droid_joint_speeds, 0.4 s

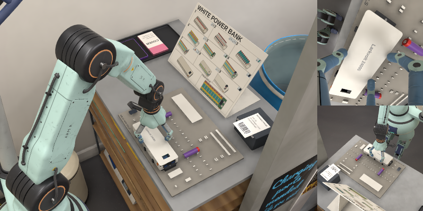R joints -20 21 120 -8 26 26, 394 149 52, 9 2 -100, 100 2 9, 85, tips 0 -59 147, 38 25 147, -40 26 147. Torso joints 275. Base. Camera 40 -531 1062, 32 59 -74, 88 -48 0

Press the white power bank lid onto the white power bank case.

[-0.02, -0.03, 0.07, -0.11, -0.11, 0.13, 0.51, 0.000, 0.000, 0.000, 0.000, 0.000, 0.000, 0.000, 0.000, 0.000, 0.000, 0.000, 0.000, 0.000]
